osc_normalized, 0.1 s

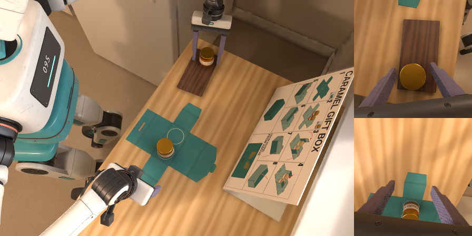R 397 -259 69, 13 22 -97, -86 50 0, 85. L 592 205 39, -6 -34 -94, -98 18 0, 80. Base. Camera 526 -416 925, -4 39 -92, 100 3 -3

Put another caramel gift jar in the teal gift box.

[0.000, 0.000, 0.000, 0.000, 0.000, 0.000, -0.33, 0.002, 0.001, -0.006, 0.000, 0.000, 0.000, -0.25, 0.000, 0.000, 0.000]
